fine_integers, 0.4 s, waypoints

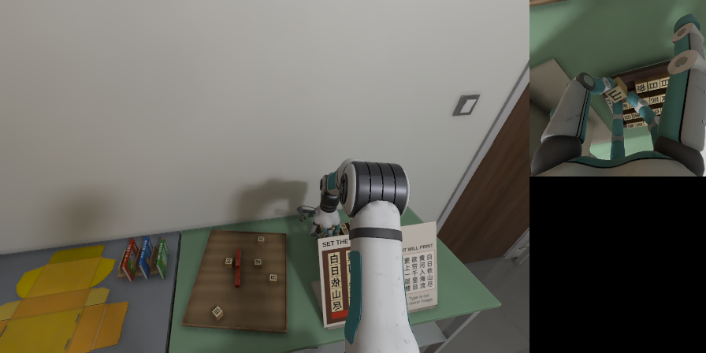R 639 -192 106, 0 0 -100, 23 -97 0, 27, tips 0 -22 147, 102 -33 138, 12 17 146, -12 17 147, -103 -34 137. Base. Camera 29 168 876, 80 -16 -58, -20 -98 0
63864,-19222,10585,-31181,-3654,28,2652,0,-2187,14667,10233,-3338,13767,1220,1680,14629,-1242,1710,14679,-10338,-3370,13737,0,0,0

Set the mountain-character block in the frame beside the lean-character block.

64835,-23436,8370,-31380,1478,-60,1257,0,-1845,14550,10229,-3346,13770,1147,1397,14510,-1199,1438,14578,-10669,-3484,13448,-61,24,0
